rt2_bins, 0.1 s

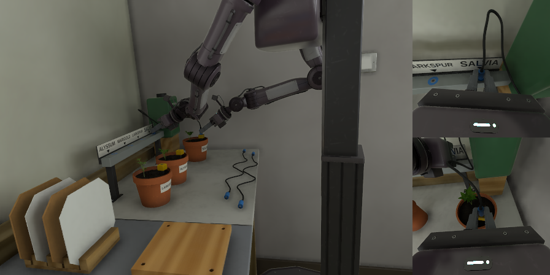R 489 -174 940, 80 21 -56, 26 -97 0, 13. L 660 -29 969, 88 8 -46, 9 -100 0, 13. Base. Camera -110 897 1165, 47 -86 -21, -88 -46 -8

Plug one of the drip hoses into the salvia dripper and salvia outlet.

0 128 128 128 128 128 128 180 128 128 128 128 128 128 180 128 128 128
